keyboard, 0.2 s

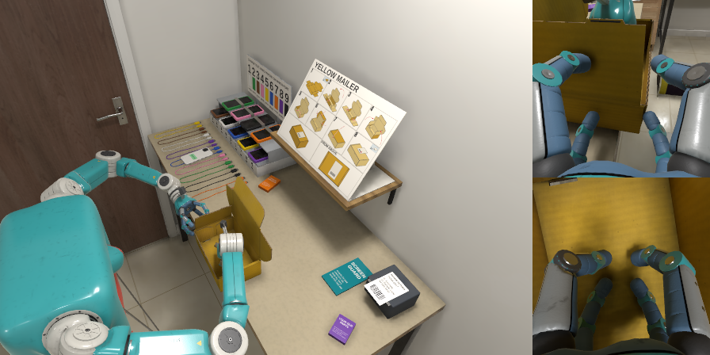R -138 1027 780, -15 86 49, 86 36 -36, 31, tips 0 -22 123, 22 0 123, 0 23 123, -23 0 123. L -243 958 859, 62 26 -74, -46 -65 -61, 76, tips 0 45 123, 46 0 123, 0 -45 123, -45 0 123. Base. Camera 1900, 0 65 76, 100 0 0

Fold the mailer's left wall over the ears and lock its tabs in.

R> z5 middle 0 -1 1 L> d4 f1 s4 i7 j4
